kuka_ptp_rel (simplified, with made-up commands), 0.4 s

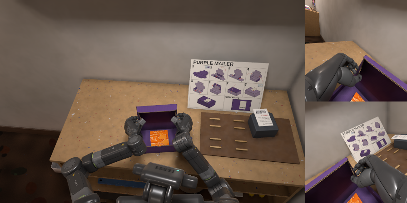R joints 35 11 -33 119 -14 -90 104, 553 -91 175, 67 48 -56, 59 -81 2, 12, tips 16 34 124, 21 65 126, 4 58 124, -13 63 121, -28 56 109. L joints 61 31 -66 120 3 -98 141, 547 92 174, 70 -43 -56, -53 -85 -1, 14, tips 17 -32 124, 20 -65 127, 4 -57 125, -12 -59 121, -28 -54 109. Torso joints 276. Base. Camera -202 -14 1241, 63 3 -77, -1 -100 -5

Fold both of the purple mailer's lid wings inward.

R: PTP_REL {A1 -1.72, A2 2.05, A3 0.93, A4 3.16, A5 0.64, A6 0.61, A7 -0.04}
R: GRIP(62.9)
R: SET_thumb({thumb_x -0.7, thumb_y -25.5, thumb_z -0.4})
R: SET_index({index_x 0.6, index_y 28.9, index_z -3.0})
R: SET_middle({middle_x 0.0, middle_y 23.9, middle_z 0.4})
R: SET_ring({ring_x 0.0, ring_y 22.3, ring_z 0.1})
R: SET_little({little_x -0.2, little_y 27.7, little_z 0.2})
L: PTP_REL {A1 -0.38, A2 2.61, A3 -0.78, A4 3.44, A5 -1.20, A6 -0.22, A7 0.84}
L: GRIP(62.8)
L: SET_thumb({thumb_x -0.4, thumb_y 23.8, thumb_z 0.4})
L: SET_index({index_x 1.4, index_y -28.9, index_z -2.4})
L: SET_middle({middle_x 0.0, middle_y -22.9, middle_z 0.7})
L: SET_ring({ring_x 0.0, ring_y -18.2, ring_z 1.0})
L: SET_little({little_x 0.0, little_y -28.9, little_z 0.2})
